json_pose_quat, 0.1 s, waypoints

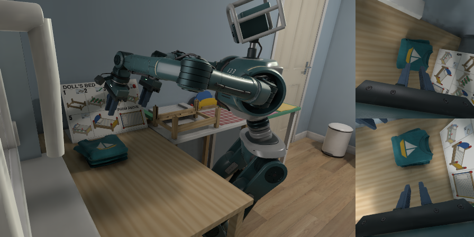R 495 26 1010, 33 14 -93, 59 -80 9, 22. L 603 170 1020, 34 -13 -93, 56 -77 31, 24. Base. Camera 353 1020 1312, -2 -94 -35, -100 0 5
{"right": {"position": [0.495, 0.026, 1.010], "rotation": [0.012, -0.932, -0.313, -0.182], "gripper": 0.022}, "left": {"position": [0.603, 0.170, 1.020], "rotation": [0.119, 0.929, 0.320, 0.145], "gripper": 0.024}, "base": [0.000, 0.000, 0.000]}

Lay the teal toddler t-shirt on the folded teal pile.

{"right": {"position": [0.490, 0.024, 1.013], "rotation": [0.009, -0.932, -0.314, -0.181], "gripper": 0.062}, "left": {"position": [0.593, 0.172, 1.023], "rotation": [0.120, 0.928, 0.320, 0.147], "gripper": 0.064}, "base": [0.000, 0.000, 0.001]}
